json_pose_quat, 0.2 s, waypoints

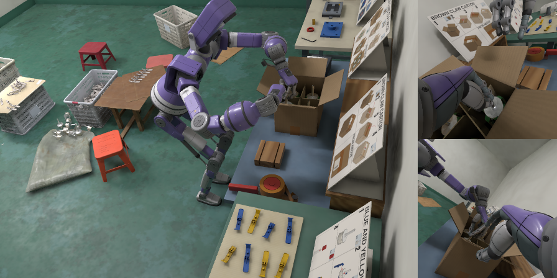R 533 -209 289, 5 53 -85, 9 84 53, 62, tips 15 9 124, 24 85 125, 6 85 125, -10 41 66. L 539 -65 194, -7 -20 -98, -85 52 -4, 0, tips 14 -38 124, 22 -47 124, 5 -56 125, -10 -43 55. Base. Camera 844 -1530 1326, -34 66 -67, 93 34 -14
{"right": {"position": [0.533, -0.209, 0.289], "rotation": [0.011, 0.048, 0.959, 0.277], "gripper": 0.062, "thumb": [0.015, 0.009, 0.124], "index": [0.024, 0.085, 0.125], "middle": [0.006, 0.085, 0.125], "ring": [-0.010, 0.041, 0.066]}, "left": {"position": [0.539, -0.065, 0.194], "rotation": [0.080, 0.483, -0.869, 0.070], "gripper": 0.000, "thumb": [0.014, -0.038, 0.124], "index": [0.022, -0.047, 0.124], "middle": [0.005, -0.056, 0.125], "ring": [-0.010, -0.043, 0.055]}, "base": [0.000, 0.000, 0.000]}

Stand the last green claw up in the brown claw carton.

{"right": {"gripper": 0.061, "thumb": [0.015, 0.008, 0.124]}, "left": {"position": [0.539, -0.065, 0.174], "rotation": [0.080, 0.483, -0.869, 0.071], "thumb": [0.014, -0.047, 0.121], "index": [0.021, -0.043, 0.122], "middle": [0.006, -0.049, 0.122]}}
